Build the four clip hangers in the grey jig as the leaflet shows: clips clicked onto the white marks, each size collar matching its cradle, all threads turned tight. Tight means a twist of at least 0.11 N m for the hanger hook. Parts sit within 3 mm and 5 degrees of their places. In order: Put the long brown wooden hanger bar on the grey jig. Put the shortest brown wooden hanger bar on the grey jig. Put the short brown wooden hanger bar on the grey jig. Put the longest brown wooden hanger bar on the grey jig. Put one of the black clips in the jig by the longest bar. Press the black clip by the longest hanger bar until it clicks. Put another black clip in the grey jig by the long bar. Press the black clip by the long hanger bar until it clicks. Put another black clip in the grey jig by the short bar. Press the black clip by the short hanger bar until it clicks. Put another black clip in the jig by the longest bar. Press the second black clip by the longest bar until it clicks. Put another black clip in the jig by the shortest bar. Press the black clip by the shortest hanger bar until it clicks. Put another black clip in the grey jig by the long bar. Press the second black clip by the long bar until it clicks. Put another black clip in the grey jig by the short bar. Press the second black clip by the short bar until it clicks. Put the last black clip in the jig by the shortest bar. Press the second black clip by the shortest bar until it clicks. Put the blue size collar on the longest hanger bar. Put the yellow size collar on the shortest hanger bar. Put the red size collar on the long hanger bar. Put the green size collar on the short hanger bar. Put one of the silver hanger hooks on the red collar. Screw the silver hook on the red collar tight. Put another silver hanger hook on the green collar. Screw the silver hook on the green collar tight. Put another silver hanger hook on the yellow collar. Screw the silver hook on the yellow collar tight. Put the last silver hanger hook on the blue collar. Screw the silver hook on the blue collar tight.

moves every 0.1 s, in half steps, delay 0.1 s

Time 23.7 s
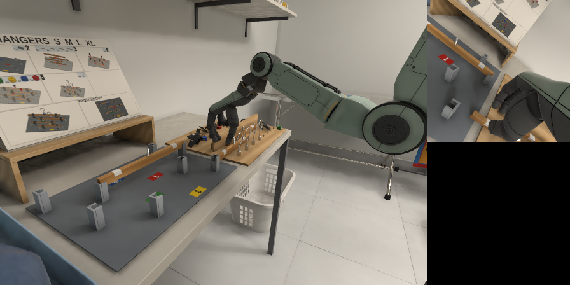C521 R510568437501600500414501551024t520535649i531577650m508578649r487548580e593534364

R501542498499500502500
R501548496
R501542498
R501536498
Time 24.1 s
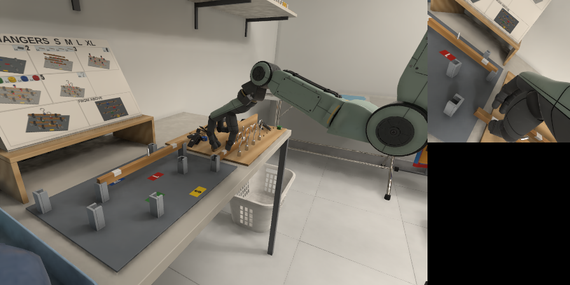C521 R510575437500600499414500551024t520535649i531577650m508578649r487548580e594534362

R503528499
R502516501
R500506500
hold
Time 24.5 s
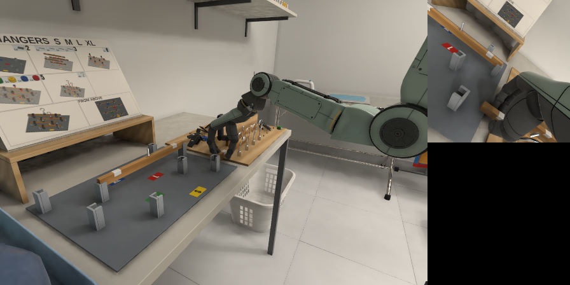C521 R511581437500600499414500551024t520535649i531577650m508578649r487548580e595534361

hold
Rt500502500i500498500m500499500
Rt500505500i500495500m500496500
Ri500495500
Rt500505500i500494500m500496500
